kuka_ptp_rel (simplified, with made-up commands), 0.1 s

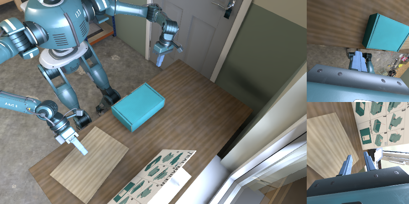R joints 113 58 -123 101 64 -41 -32, 605 -305 172, 70 6 -71, 72 -3 70, 35. L joints 69 52 -52 94 91 -102 38, 485 263 180, 0 -26 -96, -1 -96 26, 0. Torso joints 360. Base. Camera 997 -361 986, -37 43 -82, 71 70 5

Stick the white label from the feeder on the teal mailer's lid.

R: PTP_REL {A1 -0.24, A2 0.87, A3 0.07, A4 -1.17, A5 -0.97, A6 0.93, A7 -1.10}
R: GRIP(31.1)
L: PTP_REL {A1 0.00, A2 0.02, A3 0.01, A4 0.06, A5 0.01, A6 0.00, A7 0.04}
L: GRIP(0.1)
